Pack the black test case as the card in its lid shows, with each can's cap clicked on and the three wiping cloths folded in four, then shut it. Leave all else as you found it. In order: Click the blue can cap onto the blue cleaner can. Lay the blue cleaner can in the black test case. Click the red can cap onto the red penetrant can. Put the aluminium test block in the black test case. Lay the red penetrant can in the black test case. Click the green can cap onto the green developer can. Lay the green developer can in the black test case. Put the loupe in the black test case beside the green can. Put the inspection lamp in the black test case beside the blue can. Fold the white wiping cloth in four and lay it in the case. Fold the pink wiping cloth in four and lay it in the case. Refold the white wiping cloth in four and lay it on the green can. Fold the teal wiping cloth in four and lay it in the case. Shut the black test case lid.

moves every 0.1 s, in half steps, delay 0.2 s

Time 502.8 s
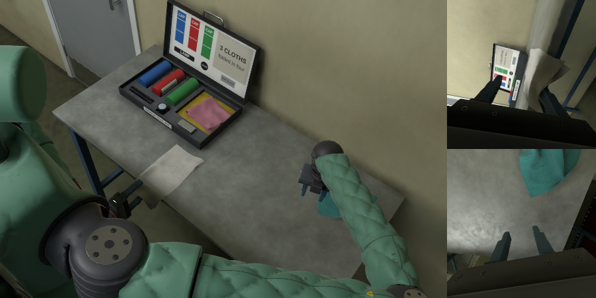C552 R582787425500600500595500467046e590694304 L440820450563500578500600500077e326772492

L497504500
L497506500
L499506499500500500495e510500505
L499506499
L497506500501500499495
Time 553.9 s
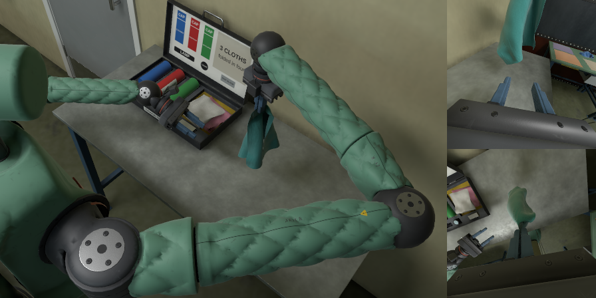C552 R535722457500600500565500424002e590672343 L490774478582534454451500413044e318756502

R497496497500510500500
hold
hold
R500498497
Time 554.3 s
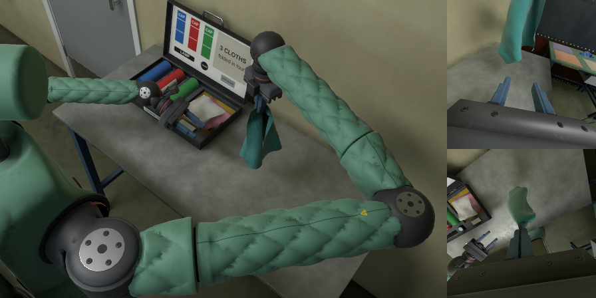C552 R534722457500600500558500419002e590672343 L490774478582534454451500413044e318756502

hold
hold
hold
hold
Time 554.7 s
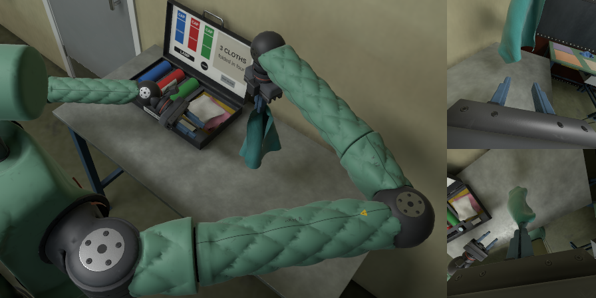C552 R534722457500600500559500419002e590672343 L490774478582534454451500413044e318756502

hold
hold
hold
hold
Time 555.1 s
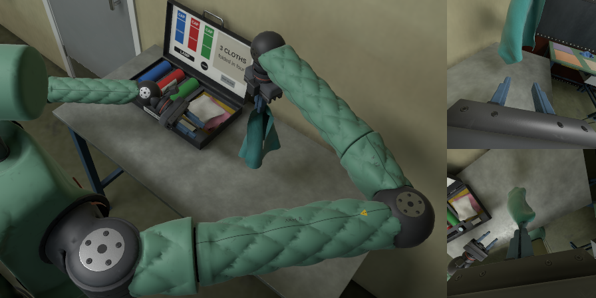C552 R534722457500600500559500419002e590672343 L490774478582534454451500413044e318756502

hold
hold
hold
hold
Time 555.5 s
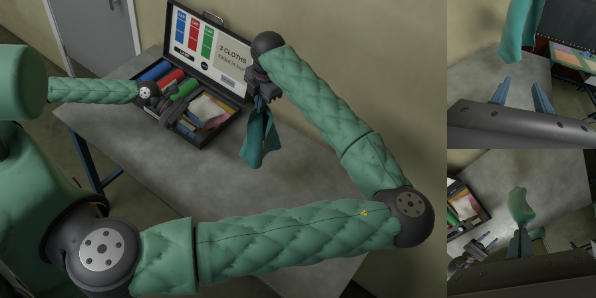C552 R534722457500600500559500419002e590672343 L490774478582534454451500413044e318756502

hold
hold
L506496492499498499497
L512494483500496497500
L519492474500494497497
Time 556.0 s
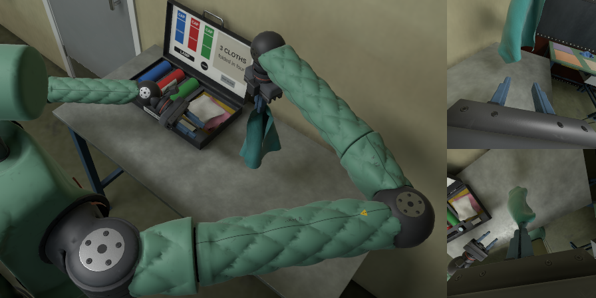C552 R534722457500600500559500419002e590672343 L490774478582534454451500413044e318756502

L525490465499492496500
L532490459497488494497
L537488454497486494500
L538488453497488494500
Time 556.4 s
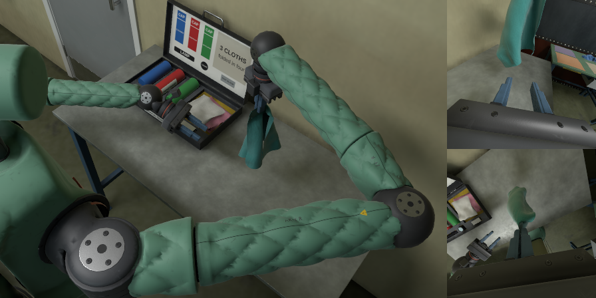C552 R534722457500600500559500419002e590672343 L494773473585531458456500410036e322759501

L537488452497488494500
L537488452499486493500
L537488452499486493500
L537488452497488494500
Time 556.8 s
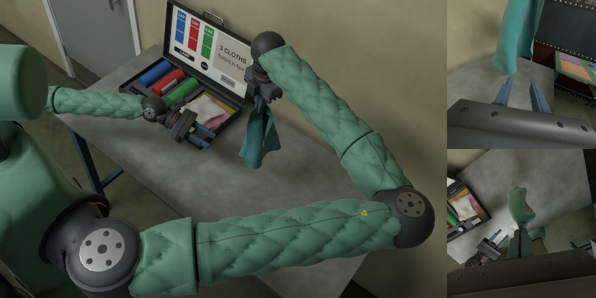C552 R535722457500600500559500419002e590672343 L502771463590527465464500407036e329768497

L537488452497488494500
L539492457499488496500
L544496462499488496500
L549500470
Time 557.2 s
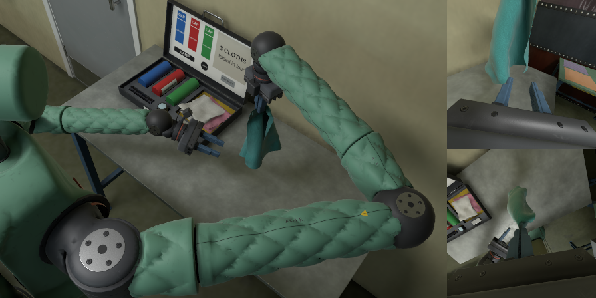C552 R535722457500600500559500419002e590672343 L511769454594522473473500404036e338784483

L553506475
L554506482
L553508486
L547508486
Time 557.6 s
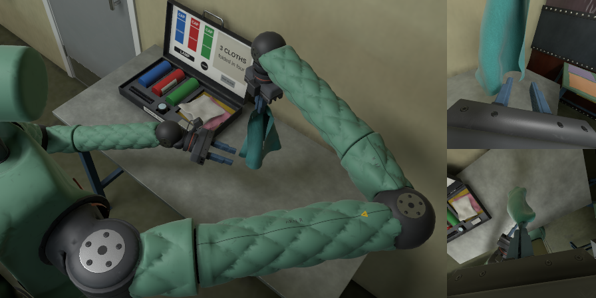C552 R535722456500600500559500419002e590672343 L522770448595521477477500403036e350792475

L541508488
L530504491
L519500493
L507500496
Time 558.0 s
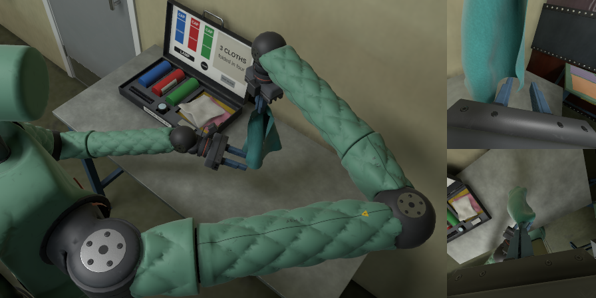C552 R535722456500600500559500419002e590672343 L532772445595521477477500403036e360795472

hold
hold
hold
L497496500
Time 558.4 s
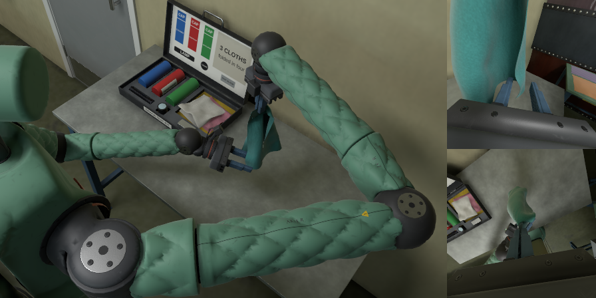C552 R535722456500600500559500419002e590672343 L534773445595521477477500403036e361795472

hold
L496496501
hold
hold
hold
